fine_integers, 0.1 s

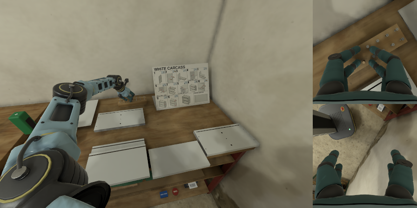R 345 -227 191, 0 0 -100, 97 -24 0, 112, tips 19 -66 131, 19 66 131, -19 66 131, -19 -66 131. L 577 641 61, 48 14 -87, 28 -96 1, 19, tips 19 18 131, 19 -17 131, -19 -18 131, -19 17 131. Base. Head 37 38. Camera 122 52 559, 63 47 -61, 60 -80 0
34521,-22737,19106,-24772,-19318,-44,11170,1874,-6593,13070,1857,6624,13108,-1857,6604,13106,-1857,-6624,13107,57694,64050,6052,-29399,-4256,-7867,1880,1857,1767,13106,1857,-1733,13105,-1857,-1756,13107,-1857,1716,13101,0,0,0,6380,6583

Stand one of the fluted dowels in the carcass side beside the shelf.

34539,-22696,19112,-24766,-19315,-42,11170,1874,-6626,13077,1857,6664,13088,-1857,6656,13086,-1857,-6664,13086,57662,64149,5853,-29418,-4268,-7851,1916,1857,1702,13109,1857,-1767,13115,-1857,-1778,13131,-1857,1736,13131,-6,-6,-2,6378,6583
